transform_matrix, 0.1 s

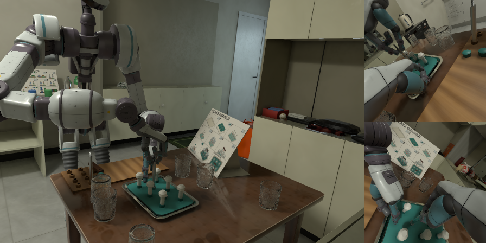R 592 133 145, 1 2 -100, 25 97 2, 0, tips 25 45 153, 24 72 154, 9 55 88. L 462 175 24, 3 -3 -100, -91 41 -4, 0, tips 45 -95 117, 40 -136 150, 8 -50 80. Base. Camera 1494 -330 572, -81 53 -24, 53 85 7
right matrix: -0.968 0.249 0.006 0.592 0.249 0.968 0.018 0.133 -0.002 0.019 -1.000 0.145; gripper: 0.000; thumb: 0.025 0.045 0.153; index: 0.024 0.072 0.154; middle: 0.009 0.055 0.088
left matrix: -0.410 -0.912 0.028 0.462 -0.912 0.409 -0.027 0.175 0.013 -0.037 -0.999 0.024; gripper: 0.000; thumb: 0.045 -0.095 0.117; index: 0.040 -0.136 0.150; middle: 0.008 -0.050 0.080
base: 0.000 0.000 0.000

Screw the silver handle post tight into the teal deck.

right matrix: -0.968 0.250 0.006 0.594 0.250 0.968 0.018 0.132 -0.002 0.019 -1.000 0.144; gripper: 0.006; thumb: 0.023 0.039 0.153; index: 0.024 0.076 0.154
left matrix: -0.409 -0.912 -0.022 0.460 -0.912 0.409 0.007 0.177 0.003 0.023 -1.000 0.013; thumb: 0.045 -0.096 0.117; index: 0.038 -0.126 0.153
